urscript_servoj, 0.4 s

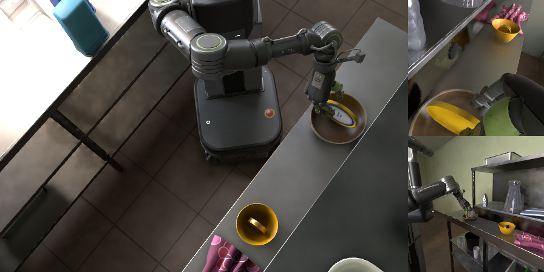R joints 114 -18 83 87 -97 -87 163, 359 269 114, 16 48 -86, 68 -68 -26, 33, tips 16 25 114, 26 75 114, 7 75 114, -12 46 64, -26 44 58. Torso joints 790. Camera 828 -3 1345, -33 -8 -94, 11 99 -12
servoj([1.9909, -0.3208, 1.4460, 1.5232, -1.6998, -1.5138, 2.8461])
rq_move(154)
set_thumb([0.016, 0.025, 0.114])
set_index([0.026, 0.075, 0.114])
set_middle([0.007, 0.075, 0.114])
set_ring([-0.012, 0.046, 0.064])
set_little([-0.026, 0.044, 0.058])
set_torso([0.790])

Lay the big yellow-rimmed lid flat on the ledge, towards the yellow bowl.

servoj([1.9588, -0.3485, 1.4096, 1.4852, -1.7244, -1.4845, 2.8444])
set_middle([0.006, 0.074, 0.114])
set_ring([-0.012, 0.046, 0.063])
set_little([-0.026, 0.044, 0.059])
